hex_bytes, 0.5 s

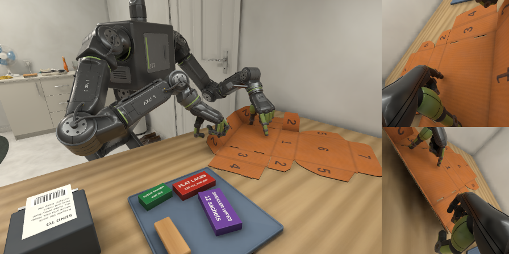R 60 303 637, 1 100 -1, 100 -1 -3, 26, tips 16 19 106, 16 75 108, 6 44 74, -10 40 66, -21 39 60. L 268 327 782, 7 100 3, -24 -1 97, 72, tips 15 12 123, 15 -105 124, 6 -44 74, -10 -40 66, -22 -39 60. Base. Camera 349, -1 38 93, 100 3 0

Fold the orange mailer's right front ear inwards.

80180784C800800800BB4800800800800800800800800800800800800800800800808819806800800800409800800800800800800800800800800800800800800800800800800
